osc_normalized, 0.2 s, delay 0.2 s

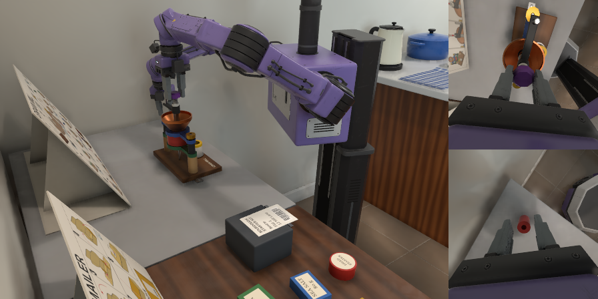R 509 -396 52, -7 -16 -98, -93 37 0, 40. L 472 -8 251, 0 -1 -100, -91 -42 0, 37. Base. Camera 489 1142 613, -13 -89 -44, -99 16 -2

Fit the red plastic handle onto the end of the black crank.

[0.000, 0.000, 0.000, 0.000, 0.000, 0.000, 0.15, 0.000, 0.000, 0.000, 0.000, 0.000, 0.000, 0.43, 0.000, 0.000, 0.000]
